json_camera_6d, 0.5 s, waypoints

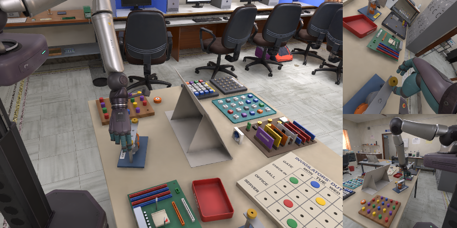R -169 114 915, -4 82 57, 18 57 -80, 39, tips 15 18 125, 24 72 125, 6 73 125, -10 40 65, -22 40 59. Camera 749, 4 -82 -57
{"arm": {"position": [-0.169, 0.114, 0.915], "rotation": [0.984, -0.071, 0.166, 0.177, 0.568, -0.804], "gripper": 0.039, "thumb": [0.015, 0.018, 0.125], "index": [0.024, 0.072, 0.125], "middle": [0.006, 0.073, 0.125], "ring": [-0.010, 0.040, 0.065], "little": [-0.022, 0.040, 0.059]}}

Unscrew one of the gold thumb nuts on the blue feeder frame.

{"arm": {"position": [-0.142, 0.127, 0.896], "rotation": [0.985, -0.069, 0.161, 0.172, 0.568, -0.805], "gripper": 0.033, "thumb": [0.016, 0.024, 0.124], "index": [0.024, 0.072, 0.125], "middle": [0.006, 0.073, 0.125], "ring": [-0.010, 0.040, 0.066], "little": [-0.021, 0.040, 0.059]}}
